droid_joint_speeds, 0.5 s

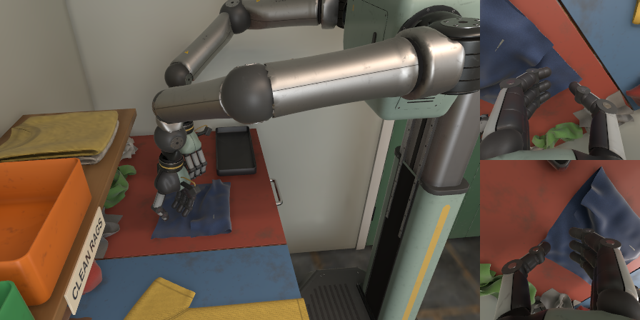R joints 87 22 -113 77 -66 3 16, 584 -144 870, 0 1 -100, -65 76 1, 30, tips 0 -25 145, 23 23 146, 0 23 147, -23 23 146. L joints 86 8 -111 66 -65 -1 12, 620 51 875, 10 0 -99, 73 68 8, 29, tips 0 24 145, 23 -23 147, 0 -23 147, -23 -23 147. Torso joints 811. Base. Camera 477 799 1511, -5 -84 -54, -100 8 -3

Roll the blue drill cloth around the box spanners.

[-0.06, -0.12, 0.02, -0.29, -0.02, 0.05, 0.42, 0.76, 0.000, 0.000, 0.000, 0.000, 0.000, 0.000, 0.000, 0.000, 0.000, 0.000, 0.000, 0.000, -0.09, -0.05, 0.09, -0.21, -0.02, -0.03, 0.34, 0.77, 0.000, 0.000, 0.000, 0.000, 0.000, 0.000, 0.000, 0.000, 0.000, 0.000, 0.000, 0.000, -0.001, 0.000, 0.000, 0.000]
